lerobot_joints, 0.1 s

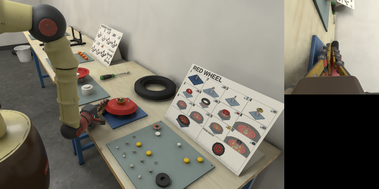R joints -15 14 80 91 -41 -86 -95, 456 309 32, 54 83 -13, 5 12 99, 3. Torso joints 262. Base. Camera 461 -579 612, 18 84 -52, 98 -19 3
{"j1.pos": -15.5, "j2.pos": 14.4, "j3.pos": 79.6, "j4.pos": 90.5, "j5.pos": -41.4, "j6.pos": -86.3, "j7.pos": -94.8, "grip.pos": 2, "t1.pos": 262.0, "forward.pos": 0.0, "left.pos": 0.0, "turn_left.pos": 0.0}

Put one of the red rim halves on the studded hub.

{"j1.pos": -15.4, "j2.pos": 14.4, "j3.pos": 79.6, "j4.pos": 90.6, "j5.pos": -41.4, "j6.pos": -86.2, "j7.pos": -94.8, "grip.pos": 13, "t1.pos": 262.1, "forward.pos": -0.1, "left.pos": 0.1, "turn_left.pos": 0.0}
